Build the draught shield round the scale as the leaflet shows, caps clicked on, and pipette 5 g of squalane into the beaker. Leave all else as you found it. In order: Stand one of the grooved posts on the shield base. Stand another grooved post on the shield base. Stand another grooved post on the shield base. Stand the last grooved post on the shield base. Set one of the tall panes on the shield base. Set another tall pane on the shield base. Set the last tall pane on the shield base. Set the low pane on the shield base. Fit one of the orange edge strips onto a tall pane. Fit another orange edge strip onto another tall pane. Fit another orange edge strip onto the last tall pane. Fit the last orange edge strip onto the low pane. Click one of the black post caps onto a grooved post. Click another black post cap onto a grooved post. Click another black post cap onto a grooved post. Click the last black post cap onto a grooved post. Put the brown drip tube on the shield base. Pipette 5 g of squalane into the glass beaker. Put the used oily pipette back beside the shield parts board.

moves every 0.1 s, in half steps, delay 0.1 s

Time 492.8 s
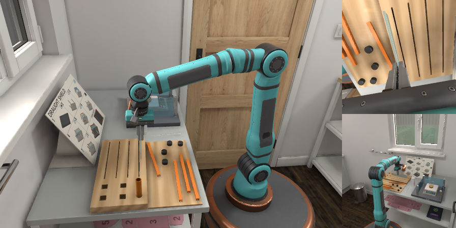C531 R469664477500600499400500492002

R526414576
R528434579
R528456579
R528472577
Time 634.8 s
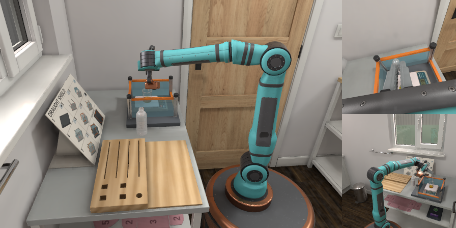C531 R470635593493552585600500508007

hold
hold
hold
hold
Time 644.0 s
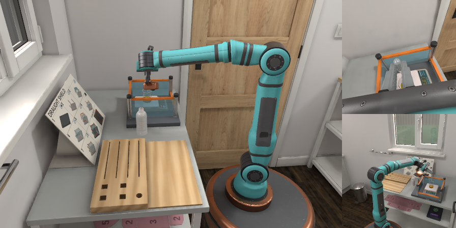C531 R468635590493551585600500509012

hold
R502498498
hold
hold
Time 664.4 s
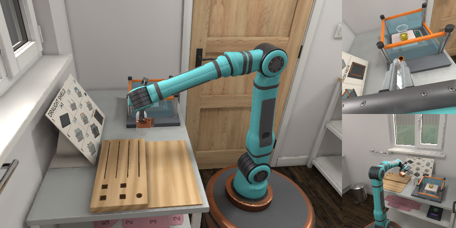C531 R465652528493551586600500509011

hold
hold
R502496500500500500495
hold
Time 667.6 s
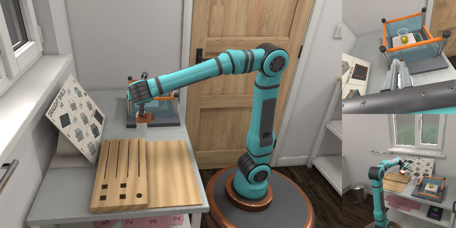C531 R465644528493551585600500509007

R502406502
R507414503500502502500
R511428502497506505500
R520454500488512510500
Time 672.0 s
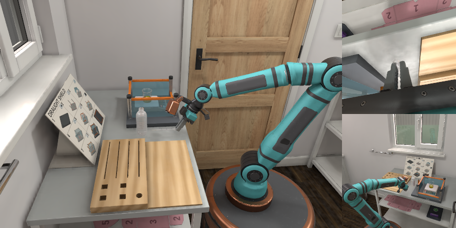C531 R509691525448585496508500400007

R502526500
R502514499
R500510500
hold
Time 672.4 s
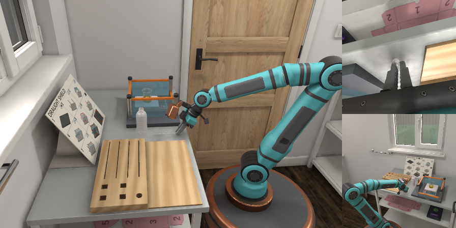C531 R509696525448585496509500400007

hold
R502498499
hold
hold
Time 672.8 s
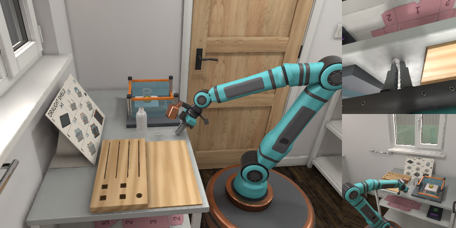C531 R509697525448585496508500400007

hold
hold
hold
R500500498
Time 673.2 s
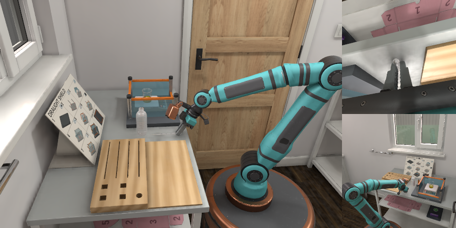C531 R509697525448585496508500400007

hold
hold
hold
R500498500500500500510
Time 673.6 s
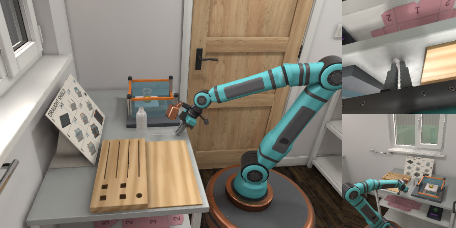C531 R509697525448585496508500400007

R500498500500500500504
hold
hold
hold
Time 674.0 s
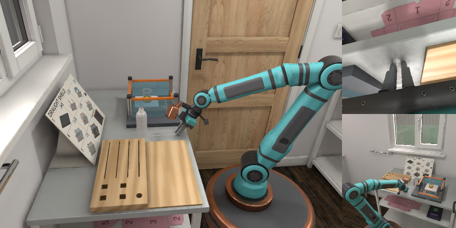C531 R509697525448585496508500400011

hold
hold
R502498499500500500503
hold
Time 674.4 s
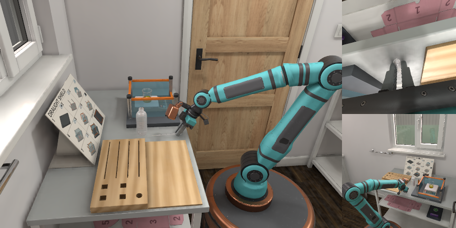C531 R509697525448585496508500400014

hold
hold
hold
hold
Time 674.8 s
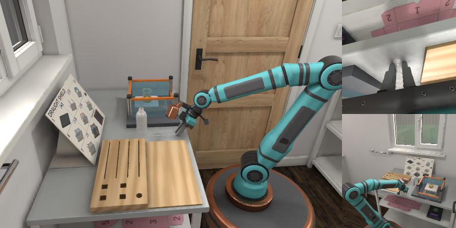C531 R509697525448585496508500400014

R500498500500500500510
hold
hold
hold
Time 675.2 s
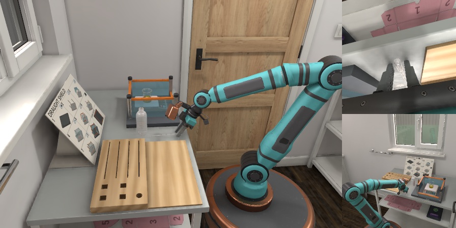C531 R509697525448585496508500400024

R502488499500500500495
R502468499
R508444500500500498509
R514422501500500494500
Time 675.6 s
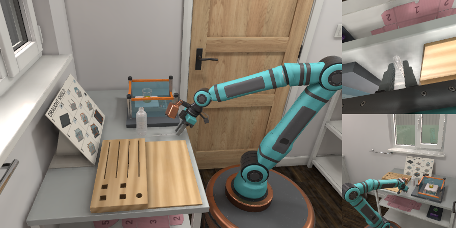C531 R509692525448586496508500400023

R524404502501500488516
R536392503502500482500
R544392504503500478509
R544402504501500478500
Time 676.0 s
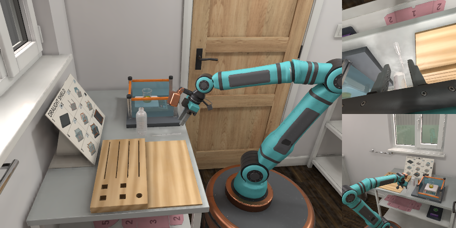C531 R514676525455589496509500400048

R536422504500500482500
R524448501501500488500
R514472501502500492500
hold
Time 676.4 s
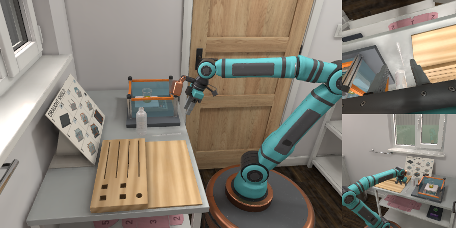C531 R520663526465594497508500400048

hold
hold
hold
hold
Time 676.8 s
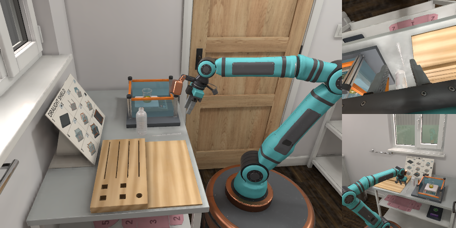C531 R520662526466594497508500400048

hold
hold
hold
hold
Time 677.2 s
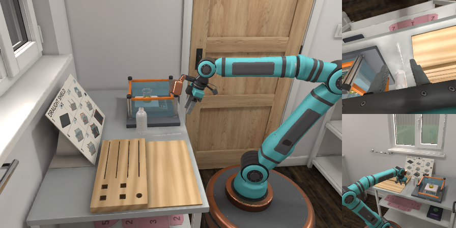C531 R520662526466594497508500400048

hold
hold
hold
hold
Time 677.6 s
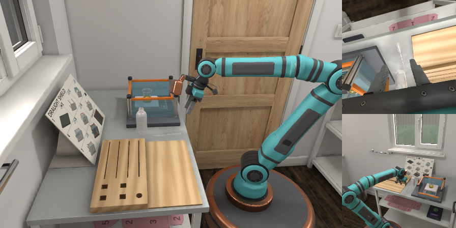C531 R520662526466594497508500400048

hold
hold
hold
hold
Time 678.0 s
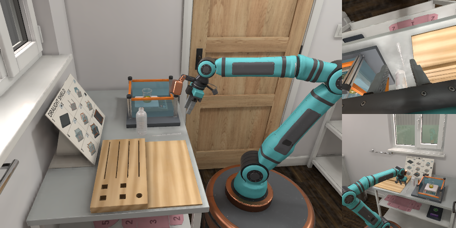C531 R520662526466594497508500400048

done
